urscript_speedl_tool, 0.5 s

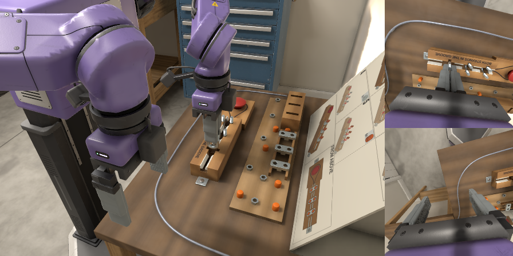R -93 322 284, 0 100 0, 42 0 91, 94. L 24 393 494, 0 100 0, 38 0 92, 7. Base. Camera 472, -3 60 80, 100 5 0

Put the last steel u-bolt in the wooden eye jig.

speedl(in_tool([0.000, 0.000, 0.000, 0.00, 0.00, 0.00]), a=5) # right
rq_move(0) # right
speedl(in_tool([-0.001, -0.001, 0.041, 0.00, 0.00, 0.00]), a=5) # left
rq_move(255) # left
set_base([0.000, 0.000, 0.000])
